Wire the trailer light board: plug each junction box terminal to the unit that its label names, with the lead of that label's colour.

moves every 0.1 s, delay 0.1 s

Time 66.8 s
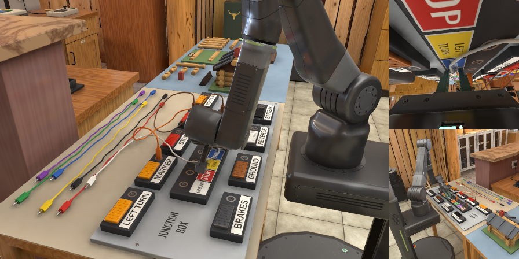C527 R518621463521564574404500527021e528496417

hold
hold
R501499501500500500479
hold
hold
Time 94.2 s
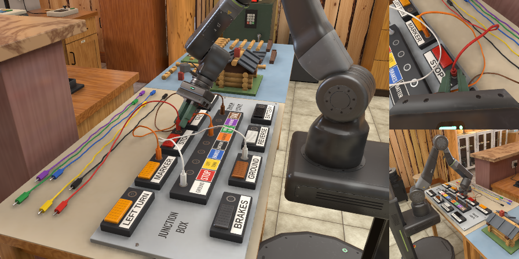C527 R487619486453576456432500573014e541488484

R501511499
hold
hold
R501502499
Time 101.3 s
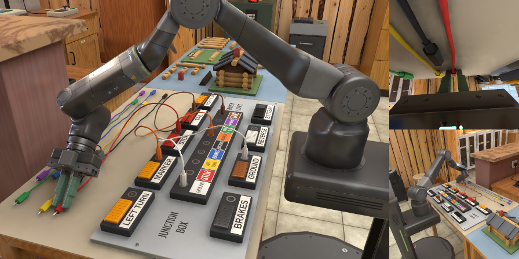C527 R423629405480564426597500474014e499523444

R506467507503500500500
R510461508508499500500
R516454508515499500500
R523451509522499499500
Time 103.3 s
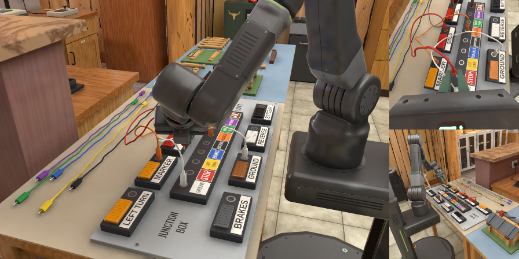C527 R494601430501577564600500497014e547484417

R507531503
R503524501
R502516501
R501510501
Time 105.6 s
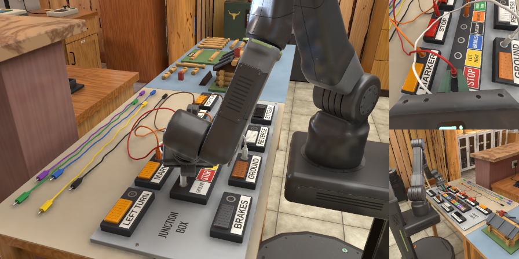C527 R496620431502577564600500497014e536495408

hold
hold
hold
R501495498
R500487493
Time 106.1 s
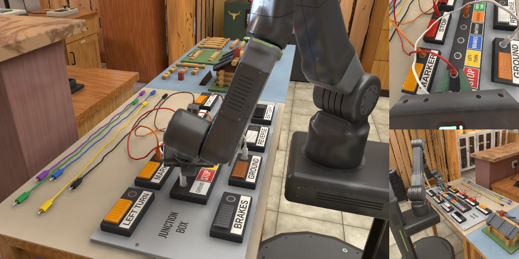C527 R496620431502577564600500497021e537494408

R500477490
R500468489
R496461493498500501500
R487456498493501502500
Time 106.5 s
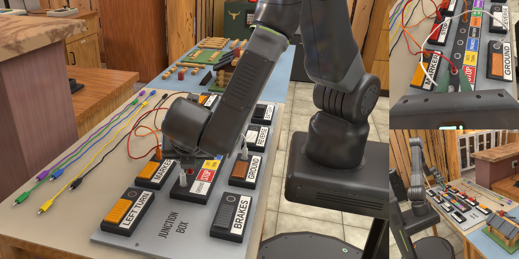C527 R496609427501577564600501497022e545487412

R475461505485502504500
R463474511477502507500
R456486515471502509500
R453492516469503509500
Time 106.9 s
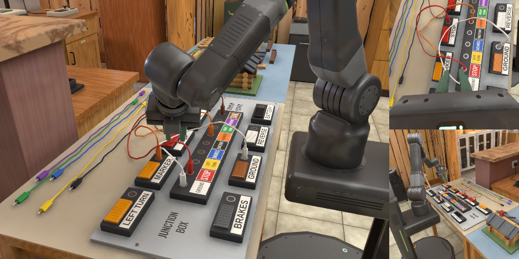C527 R483595429497591541600507494022e550479428

R453495517469504509500
R453497517469504508500
R454500517469503507500
R454503516468503506500
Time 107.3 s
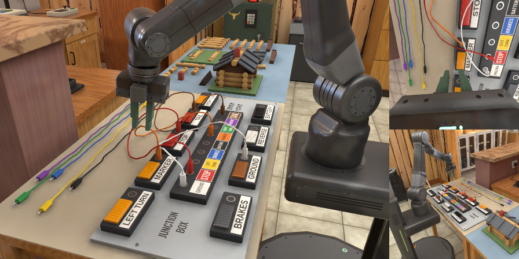C527 R462593436487599495598512483022e543481441

R454507515468503505500
R455513513468503504500
R459520510468502503500
R463529507468501503500
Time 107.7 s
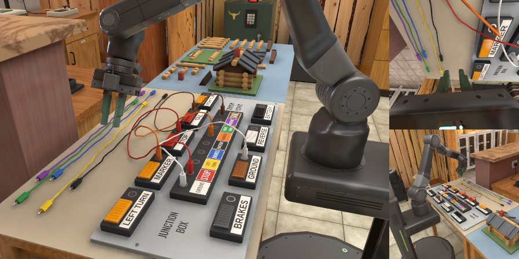C527 R444596441480588456596509474022e529489451

R471535503474501502500
R481537498484501501500
R490533495493500500500
R496527495
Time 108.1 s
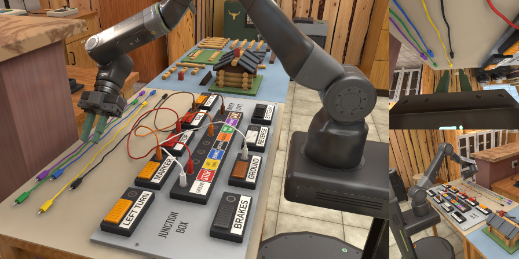C527 R430612443477565427596501471022e508511465

R499518496
R500508497
hold
hold
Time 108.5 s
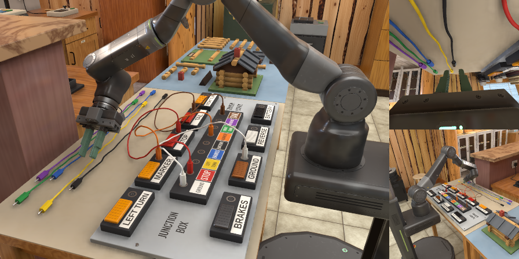C527 R429619442478564427596500471022e506514465

hold
R498502491
R495507481
R493511475
R493513475499500500500
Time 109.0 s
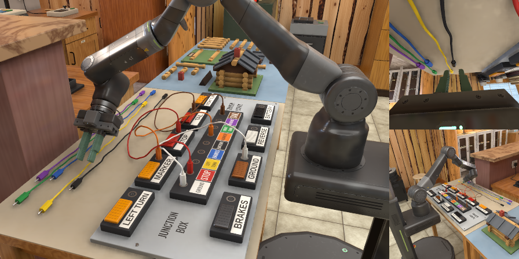C527 R427621436478565427596500471022e504516461

R495515480
R496515485500500501500
R498512491
R499508496
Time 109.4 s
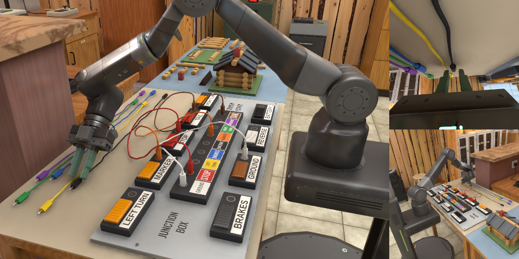C527 R425628428478564426596500471022e500521457

R501504499
hold
R501500500
R501499500500500500479
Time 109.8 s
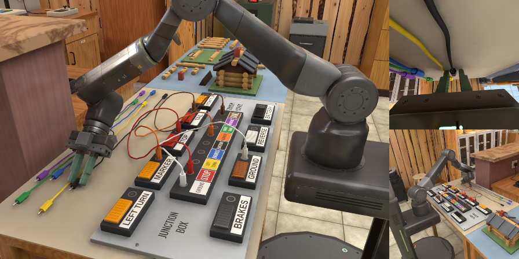C527 R425629428478564427596501471022e500521457

hold
hold
hold
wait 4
R501490502
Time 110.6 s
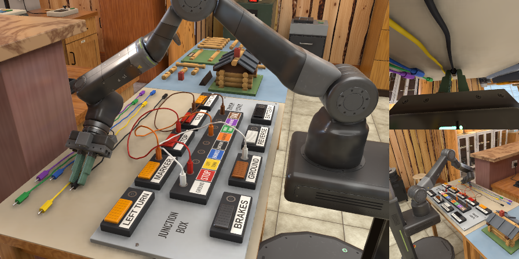C527 R425629427478564427596501471014e500521457

R503480504
R506471506502500500500
R509464508505499500500
R515458510511499499500
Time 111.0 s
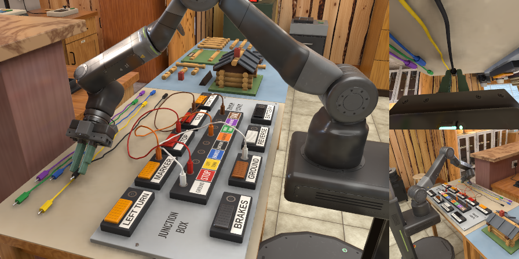C527 R427618430478567429596502472014e506513457

R522455512517499499500
R529455513521499499500
R535458515523499498500
R540465517525498498500
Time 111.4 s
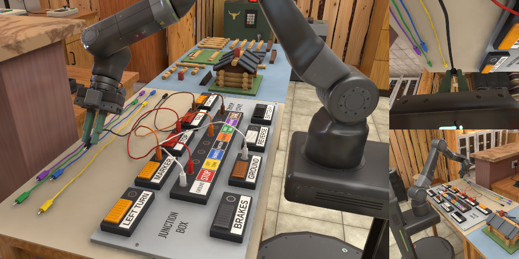C527 R439599436480584450596508474014e524493451

R544471519526498497500
R547478521526498496500
R548483522525497496500
R548488522525497496500
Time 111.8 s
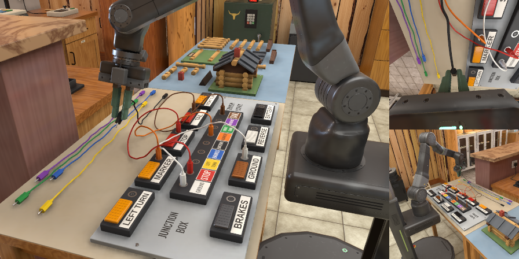C527 R455590444484597480597513480014e539483446

R549491522526498495500
R549494521526498494500
R549497521525497494500
R548502522525497493500
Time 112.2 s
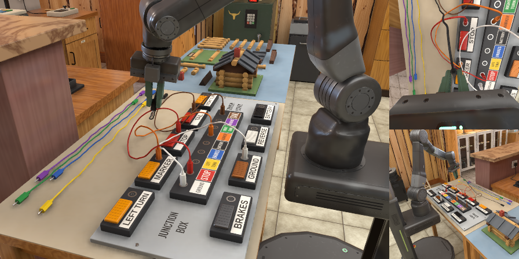C527 R479586454491597521599511490014e558475442

R547506522525498493500
R546513520524498493500
R544520519523498493500
R537530517518499494500
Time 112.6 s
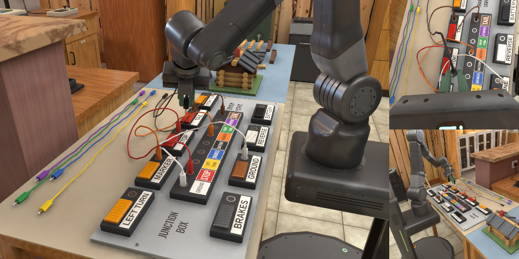C527 R498592464499584554600504496014e559475439

R529537514512500495500
R520539510506500497500
R512536506
R507529503500500500500
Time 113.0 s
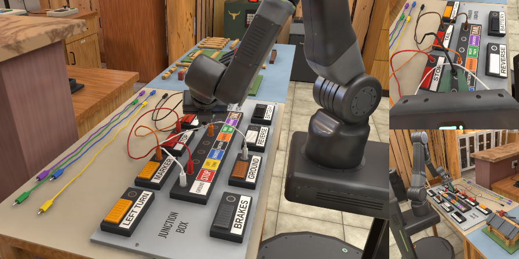C527 R507608468502577564600500497014e545481433

R503522502
R501515501
R501510500
R501507500
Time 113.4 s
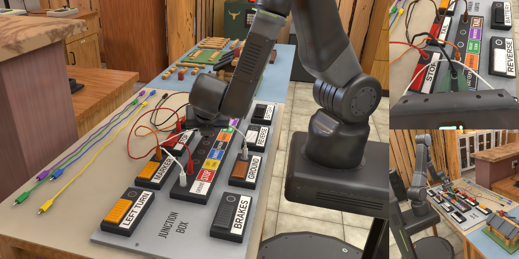C527 R508616469502577564600500497014e537485431

R501507500
hold
hold
hold
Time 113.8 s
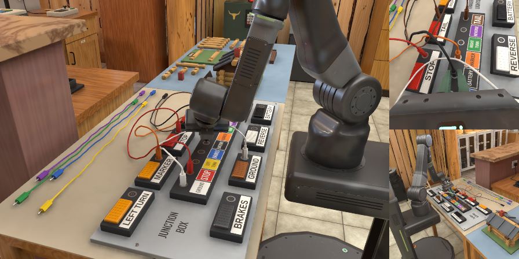C527 R508618469502577564600501497014e536487431

hold
R502505500
R502509500
R502510500
R502510501
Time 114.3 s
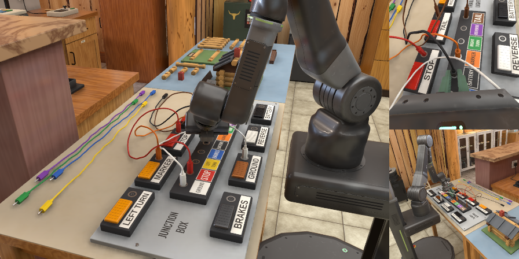C527 R508619469501576565600501497014e533488430

R502509501
hold
R502502500
R502498500
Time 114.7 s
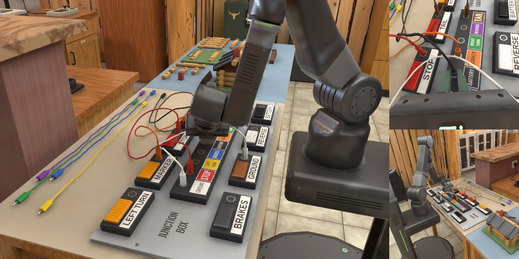C527 R508620469501576565600501497014e533489430

hold
R502497500
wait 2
R502497500500500500510
R502497500500500500508
hold
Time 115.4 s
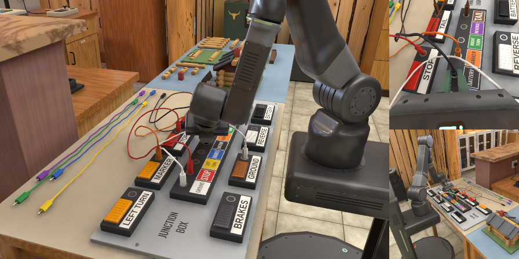C527 R508620469501577564600501497014e533488430

hold
hold
R500500500
R500496498
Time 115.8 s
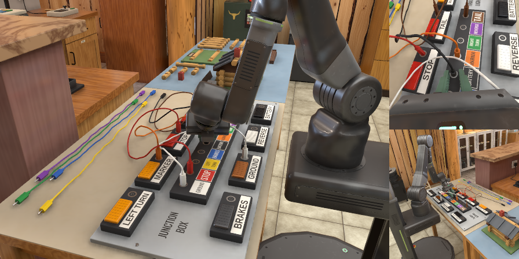C527 R508620469502577564600500497022e534488430

R500488493
R500478490
R500469489
R498462495500499498500
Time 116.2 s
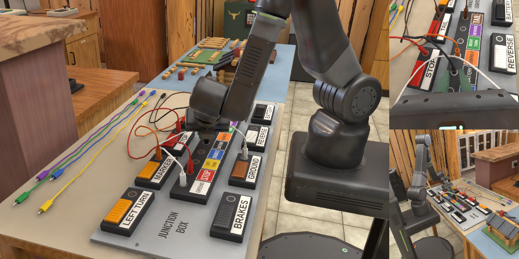C527 R508613465502577564600500497022e543483430

R494458507501496495500
R489463521501490490500
R486476532500483484500
R484487537500479479500
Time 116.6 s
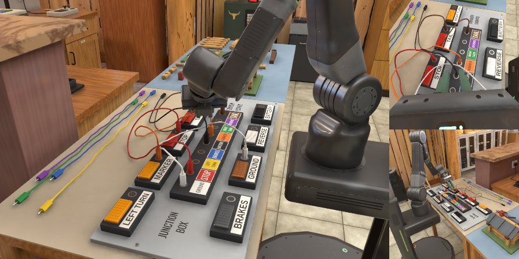C527 R504597470503576564599489508022e553477438

R484492536500477478500
R485495533500477478500
R485496533500477478500
R485497533500478477500
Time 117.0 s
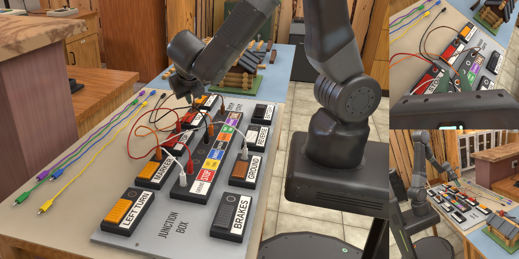C527 R497594485506575566582459539022e548478444

R486497533500478477500
R486498533499478477500
R486498533498478477500
R486499533498478477500
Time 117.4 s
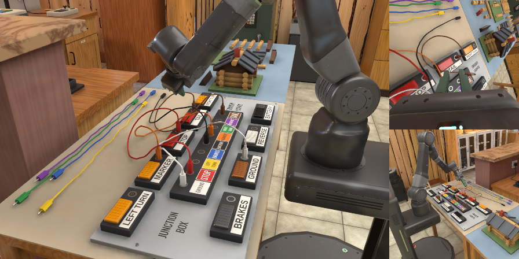C527 R490593500510573568546436562022e541481451

R486499533498478477500
R486500533498478477500
R486500533498478477500
R486501533498479477500
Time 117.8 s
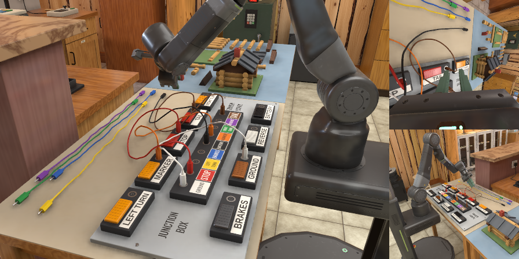C527 R483593514513571569500430572022e534486458

R487502533497479477500
R487503533497479476500
R487504533497479476500
R487506532497479476500
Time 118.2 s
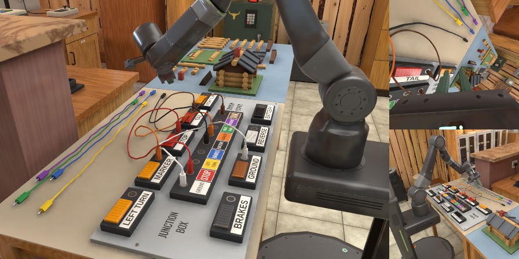C527 R477594529517569571454442567022e527492465

R487507532496480476500
R488510532496480476500
R489513531496480476500
R489517531495481477500
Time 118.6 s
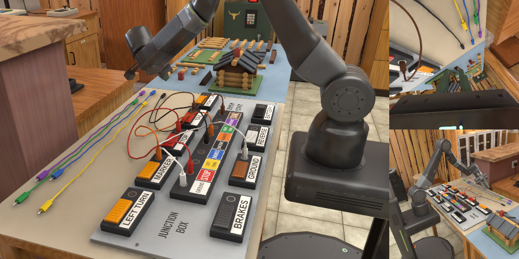C527 R471598543520566572419469550022e520500473

R488523533495482478500
R491528531497485482500
R495531524498491490500
R498529516499496496500
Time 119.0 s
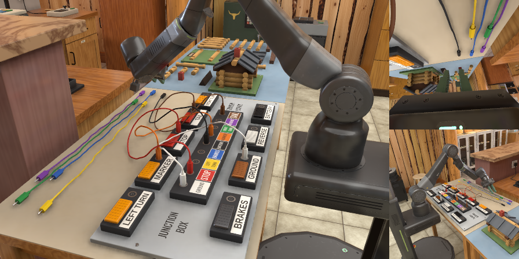C527 R466608555522564573405496531022e513509480

R500524509
R500516504
hold
hold
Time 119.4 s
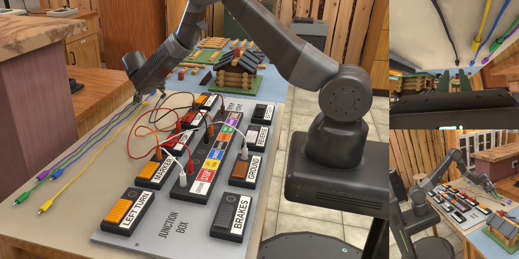C527 R465619560522564574404500528022e509518485

hold
hold
R502503510
R503507520
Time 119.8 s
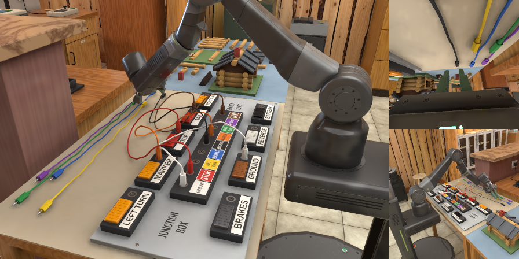C527 R465619562522564574404500528022e509518486

R505512527
R505513527
R504515523
R503514516
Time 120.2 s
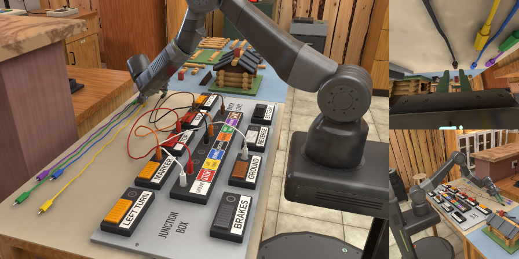C527 R467625573522564573404500528022e508524494

R503512509
R501509504
R500505501
hold
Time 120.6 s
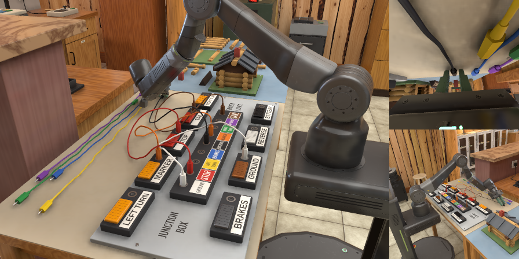C527 R467629576522564574404500528021e508528496

R501500500500500500479
hold
hold
hold
hold
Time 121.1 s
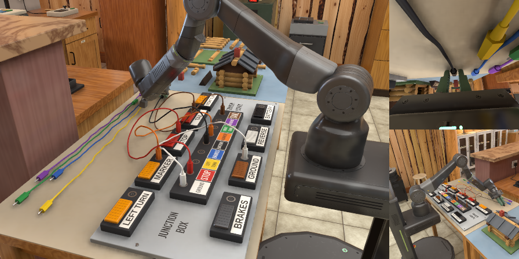C527 R467629576522564574404500528014e508528496

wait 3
R501491498
R502481496500500501500
R504471493499500503500
R507464491497501505500
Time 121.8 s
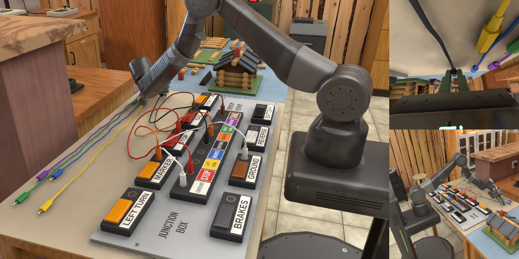C527 R468624575521564574404499528014e510522494

R513458489494502509500
R521456487492503514500
R529458485489503518500
R534462484487504519500
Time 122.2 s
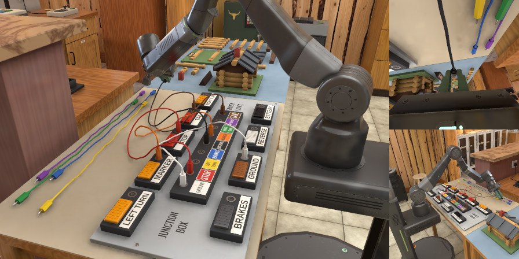C527 R473609571514572568406489531014e520507491

R538467483485505519500
R542472482484506518500
R544478481484506518500
R546483480483507517500
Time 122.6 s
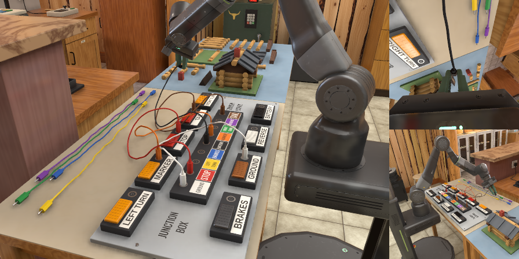C527 R492593563492588547415469543014e548484483

R547487480482507516500
R547489479482507515500
R546492478481507514500
R546495478480507513500
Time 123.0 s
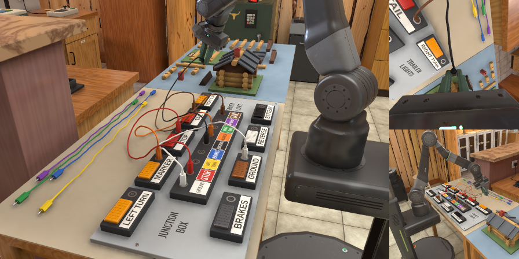C527 R510589556476593528428463558014e563477479

R547497479479507513500
R547499479478506512500
R546503479477506511500
R545507479477506510500
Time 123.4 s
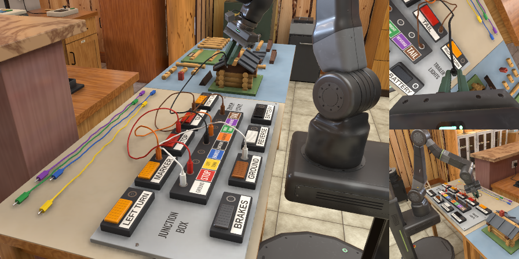C527 R532587546457590500443473577014e578473479

R545514480477505509500
R543521481478504508500
R537530483482503505500
R530537485487502503500
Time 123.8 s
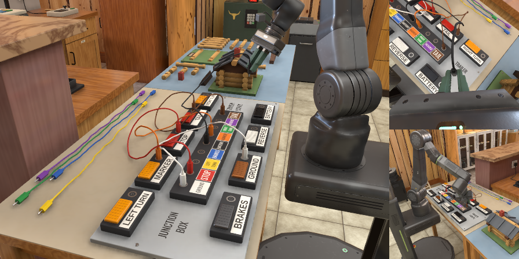C527 R549593540446581479451490587014e583476488

R520538489493501501500
R512535493
R506529496
R502522498500500500500
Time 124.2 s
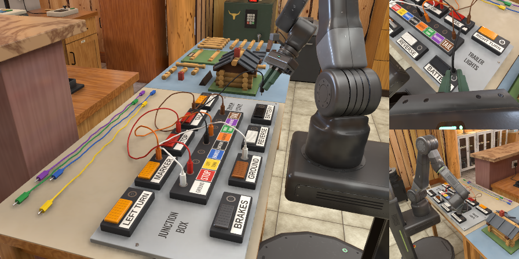C527 R559610535443577470453500588014e586485507

R500515499
R500510499
R500508499
R500507500
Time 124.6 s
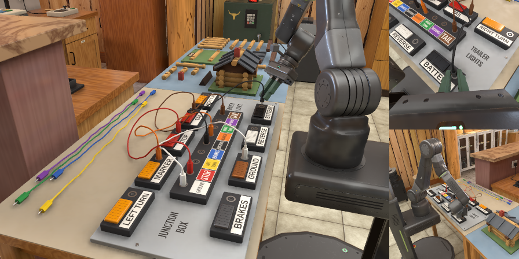C527 R559616535443576470453500588014e585487510

R500504500
hold
hold
R500504500
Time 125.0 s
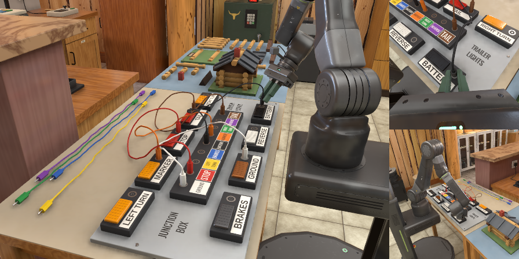C527 R559618535443576470453500588014e585489512

R500508499
R500510499
R500510499
R500508499
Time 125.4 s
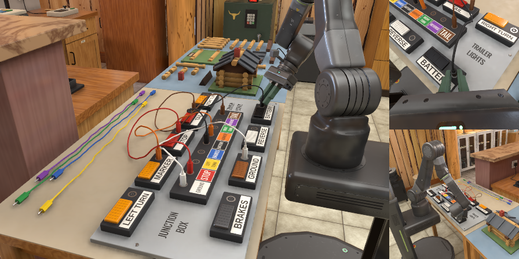C527 R559620535442576470453499588014e585490514

R500506499
R500503499
R500499499
hold
